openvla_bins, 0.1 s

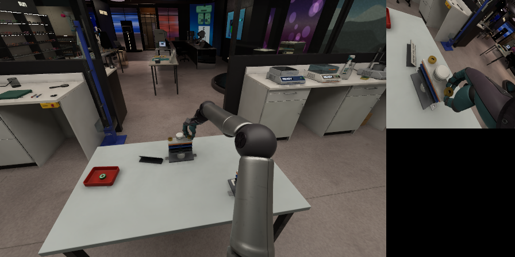R -19 45 883, 0 84 54, -68 -40 61, 21, tips 15 29 124, 24 65 125, 6 65 125, -10 40 66, -22 39 60. Base. Camera 672, 0 -84 -54

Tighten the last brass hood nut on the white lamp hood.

128 128 128 129 159 148 8 129 132 126 128 126 127 127 126 127 128 128 128 128 128 128 128 128 128
